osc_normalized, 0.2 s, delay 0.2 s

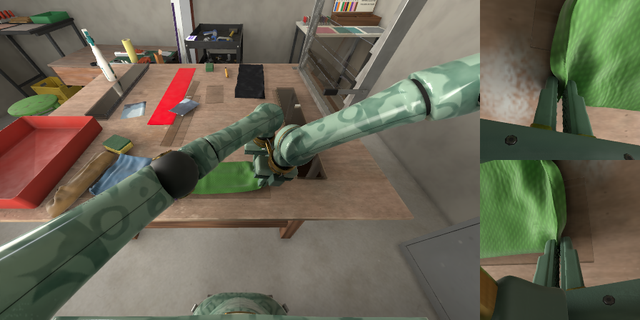R 468 -73 43, 14 24 -96, 5 -97 -23, 4. L 571 -65 14, 1 5 -100, 1 100 5, 8. Base. Head 0 50. Camera 181 0 498, 64 0 -77, 0 -100 0

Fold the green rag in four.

[-0.003, 0.017, 0.018, -0.038, 0.001, 0.000, 0.97, 0.008, 0.019, 0.071, 0.000, 0.007, 0.006, 0.88, 0.000, 0.000, 0.000, 0.000, 0.000]
